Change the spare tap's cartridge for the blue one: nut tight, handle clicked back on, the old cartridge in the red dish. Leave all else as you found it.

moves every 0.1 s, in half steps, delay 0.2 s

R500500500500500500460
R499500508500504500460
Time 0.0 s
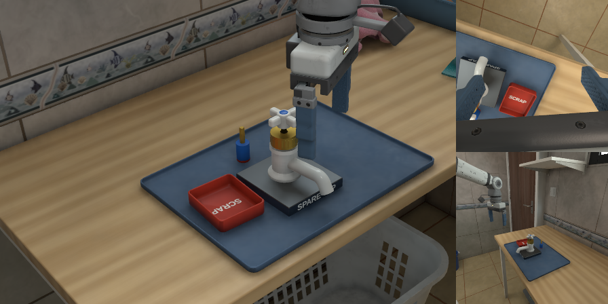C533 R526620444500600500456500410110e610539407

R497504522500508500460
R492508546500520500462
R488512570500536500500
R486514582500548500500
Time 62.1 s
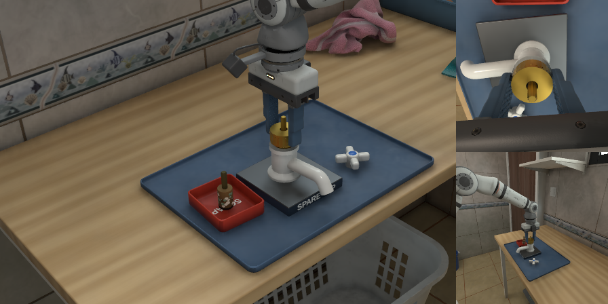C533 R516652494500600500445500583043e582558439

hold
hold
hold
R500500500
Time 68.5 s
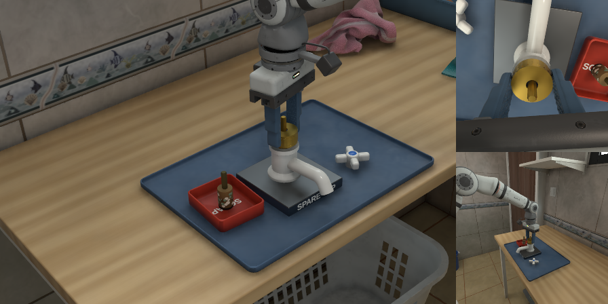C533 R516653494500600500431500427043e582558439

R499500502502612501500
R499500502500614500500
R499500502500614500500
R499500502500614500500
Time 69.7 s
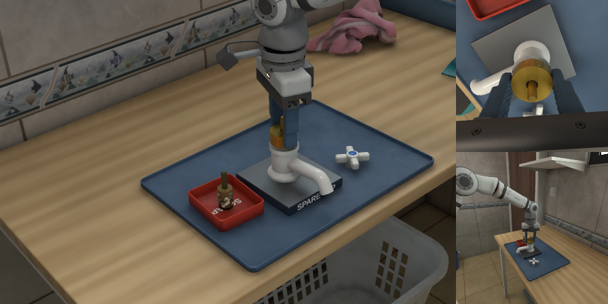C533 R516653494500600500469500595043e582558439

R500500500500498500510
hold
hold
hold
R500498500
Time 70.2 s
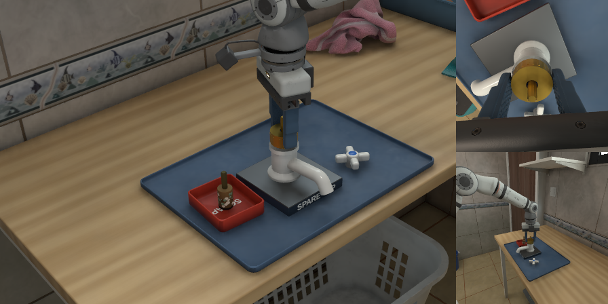C533 R516653494500600500469500595049e582558439

R500498500500480500500
R500498500500452500500
R500500500500422500500
R500500500500402500500
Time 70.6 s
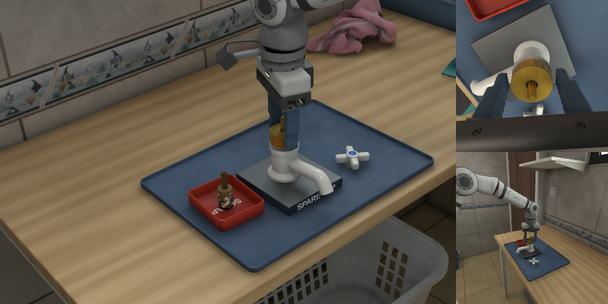C533 R516653494500600500468500595053e582558439

R500500500500390500500
R500500500500386500500
R500500500500386500500
R500500500500386500500
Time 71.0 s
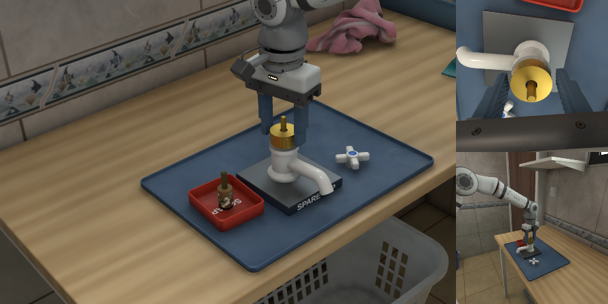C533 R516653494500600500416500555053e582558439

R500500500500386500500
R502498501501386498500
R502498501501386498500
R500500500500386500500
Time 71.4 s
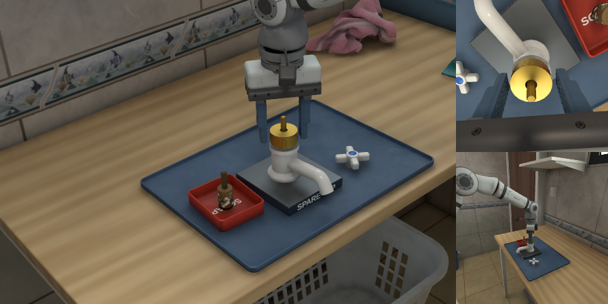C533 R516653494500600500402500479053e582558439

R500500500500388500500
R500500500500388500500
R501500498500386500500
R500500500500386500500
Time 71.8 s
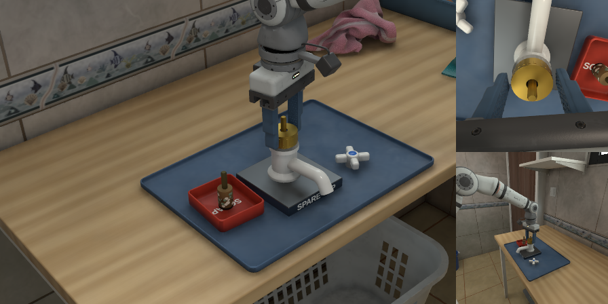C533 R516653494500600500447500416053e582558439

R500500500500386500500
R500498500500386500500
R500498500500386500500
R500498500500388500500
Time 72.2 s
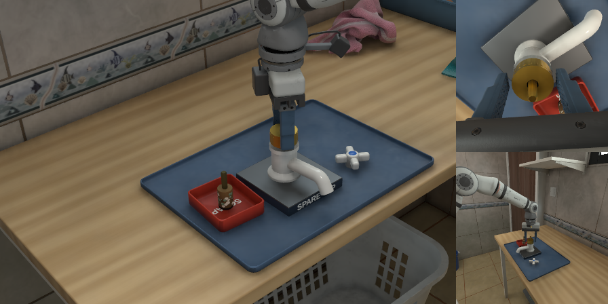C533 R516653494500600500523500403053e582558439

R500500500500388500500
R500500500500386500500
R500500500500386500500
R500500500500388500500
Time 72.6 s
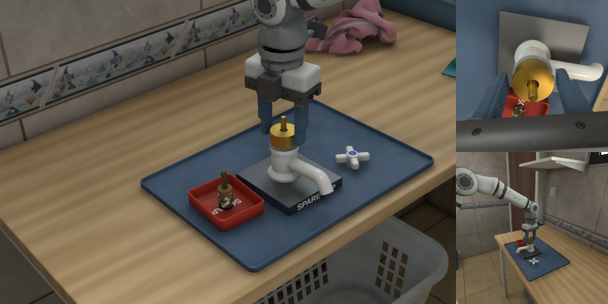C533 R516653494500600500585500447053e582558439

R503500499500400500500
R503500499500418500500
R500500500502450501500
hold
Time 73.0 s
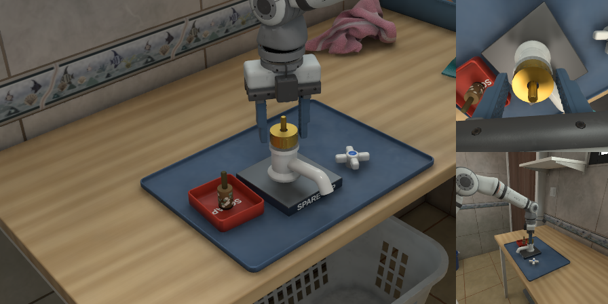C533 R516653494500600500598500521053e582558439

R500498500500496500500
hold
hold
R500500500500500500460
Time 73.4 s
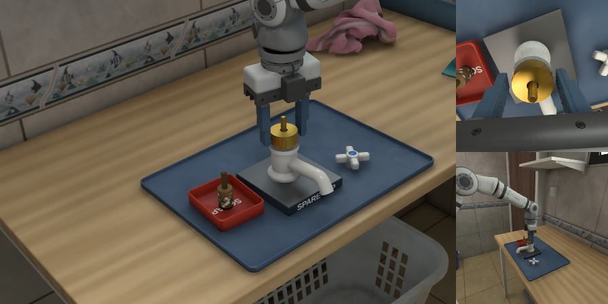C533 R516653494500600500591500542053e582558439

R500500500500500500460
R500500500500500500460
R500500500500500500460
R500500500500500500490
R500500500500500500490
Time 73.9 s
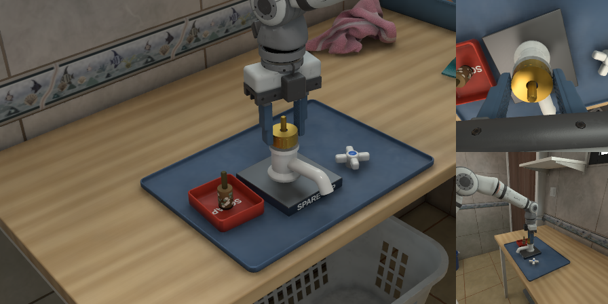C533 R516653494500600500591500542044e582558439

R500500500500510500490
R500500500500534500500
R500500500500564500500
R500500500500590500500
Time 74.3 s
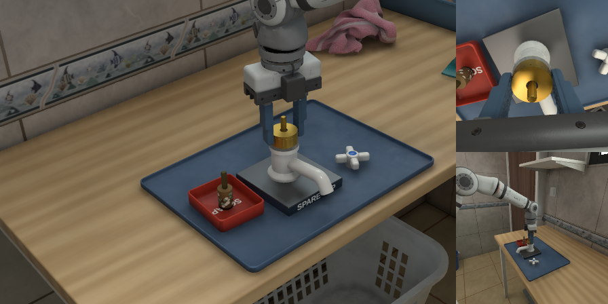C533 R516653494500600500592500538043e582558439

R500500500500606500500
R500500500500612500500
R498500499500614500500
R498500499500614500500
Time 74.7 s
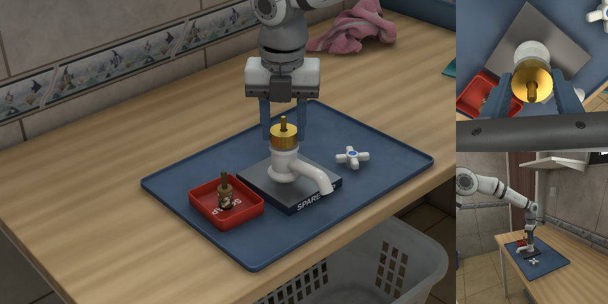C533 R516653494500600500597500476043e582558439

R498500499500614500500
R498500499502614501500
R498500499502614501500
R498500499500614500500
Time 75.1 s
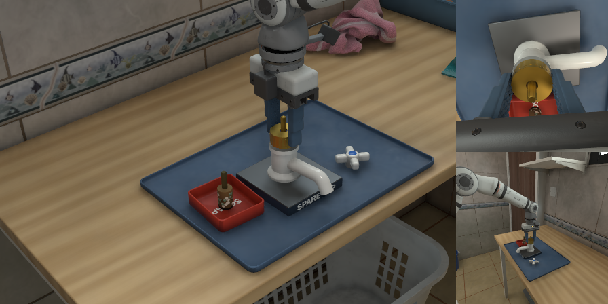C533 R516653494500600500551500414043e582558439

R497500501502614501500
R497500501502612501500
R497500501502612501500
R497500501502614501500
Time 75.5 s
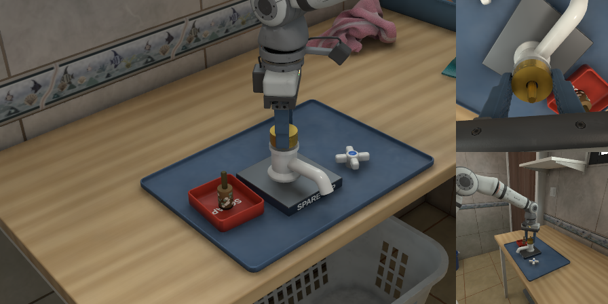C533 R516653494500600500474500403043e582558439

R497500501502614501500
R497500501502614501500
R499500502502614501500
R499500502502614501500
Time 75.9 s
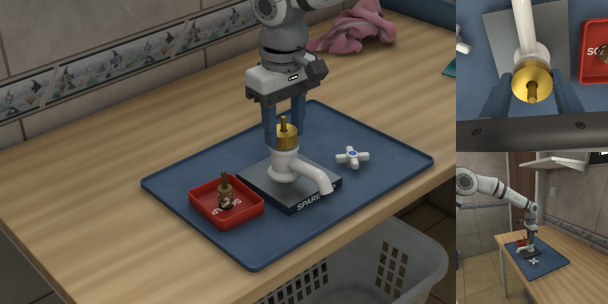C533 R516653494500600500413500450043e582558439

R499500502500614500500
R499500502500614500500
R499500502500614500500
R499500502500614500500
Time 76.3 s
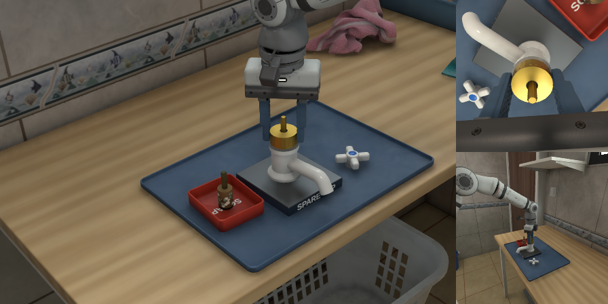C533 R516653494500600500404500527043e582558439

R501500503500606500500
R501500503500590500500
R501500503500566500500
R501500503500536500500
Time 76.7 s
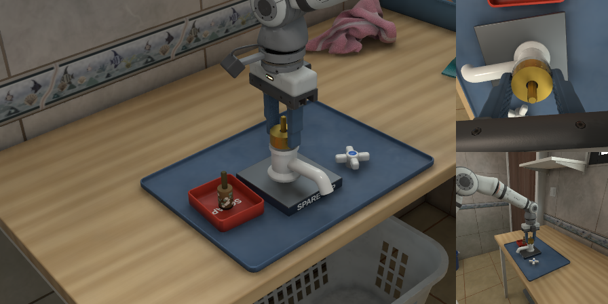C533 R516653494500600500449500586043e582558439

hold
hold
R500500500500500500500
hold
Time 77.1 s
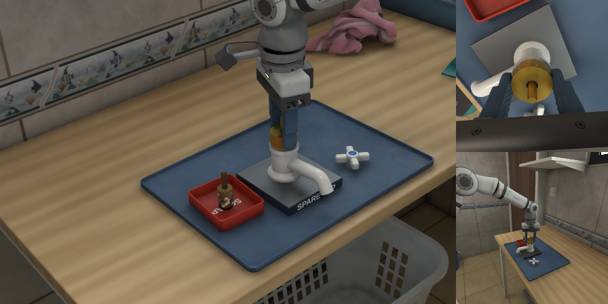C533 R516653494500600500470500595043e582558439

hold
hold
R500500500500500500510
hold
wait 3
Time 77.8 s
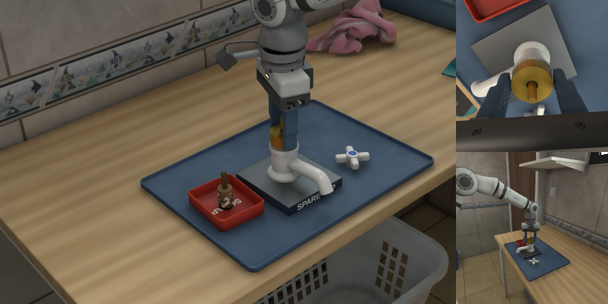C533 R516653494500600500470500595052e582558439

R502500501500482500500
R502498501500456500500
R502498501500428500500
R500498500500406500500
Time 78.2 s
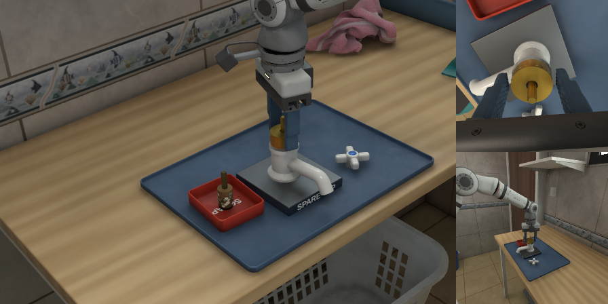C533 R516653494500600500462500593053e582558439

R500500500500392500500
R500500500500386500500
R500500500500386500500
R500500500500386500500
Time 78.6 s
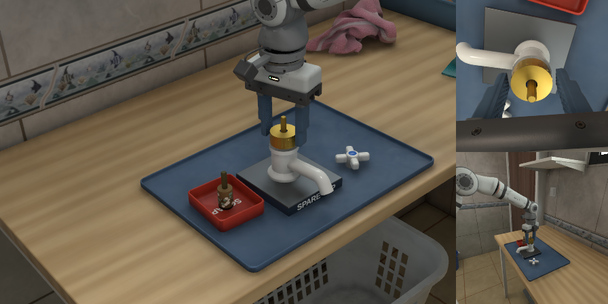C533 R516653494500600500413500550053e582558439

R500500500500386500500
R500500500500386500500
R500500500500386500500
R500498500500388500500
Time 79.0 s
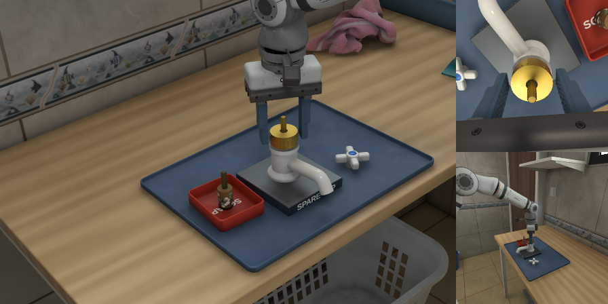C533 R516653494500600500404500473053e582558439

R500498500500388500500
R500500500500386500500
R500500500500386500500
R500500500502386501500
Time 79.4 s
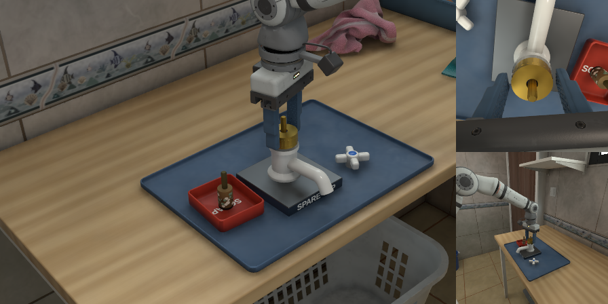C533 R516653494500600500443500418053e582558439

R501500498502386501500
R501500498501386498500
R500498500501386498500
R499498502500386500500
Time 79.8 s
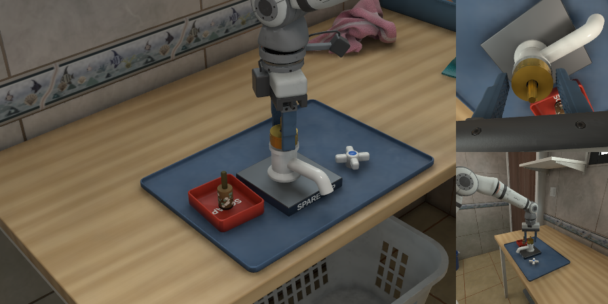C533 R516653494500600500528500404053e582558439

R502500501500388500500
R502500501500388500500
R500500500500386500500
R500498500500386500500
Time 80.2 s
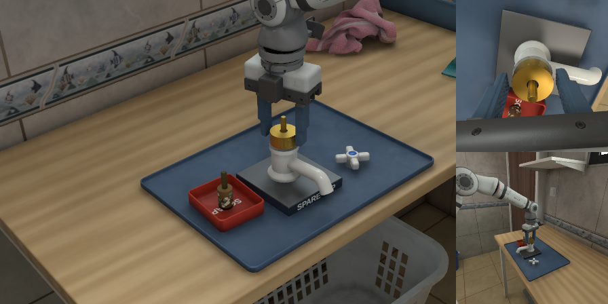C533 R516653494500600500588500453053e582558439

R500500500500398500500
R500500500500414500500
R500500500500444500500
R500498500500474500500
